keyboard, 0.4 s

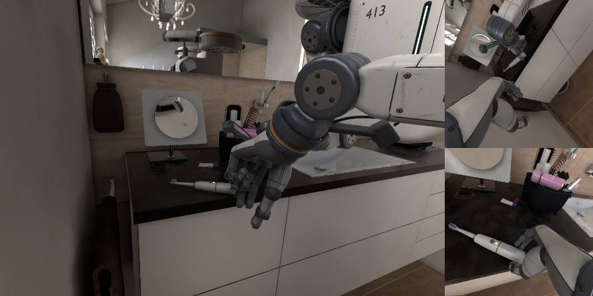R 46 270 616, -36 93 5, 12 0 99, 36, tips 15 21 124, 23 72 125, 6 72 125, -10 40 66, -21 39 60. L 56 180 326, -24 97 -4, 19 1 -98, 41, tips 15 -19 124, 23 -75 125, 6 -74 125, -10 -41 66, -21 -39 59. Camera 293, 1 25 97, 100 -6 0

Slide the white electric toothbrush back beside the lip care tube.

R> x11 thumb 0 6 0 index 0 -4 0 middle 0 -5 0 L> x1
